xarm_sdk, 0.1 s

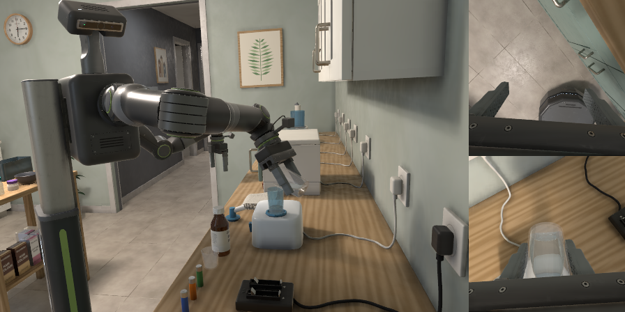R 382 -582 169, 17 -53 -83, -95 -31 1, 53. L 641 234 49, 0 0 -100, 0 -100 0, 110. Camera -233 -1252 432, 54 82 -19, 83 -55 -5
right.set_servo_cartesian([381.8, -582.1, 169.1, 179.5, -34.0, -71.6])
right.set_gripper_position(409)
left.set_servo_cartesian([640.6, 233.8, 49.1, -179.9, 0.1, -0.1])
left.set_gripper_position(850)

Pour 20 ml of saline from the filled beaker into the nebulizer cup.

right.set_servo_cartesian([381.6, -582.0, 169.0, 179.6, -32.9, -71.6])
right.set_gripper_position(379)
left.set_servo_cartesian([640.6, 233.9, 49.1, -179.9, 0.1, 0.0])
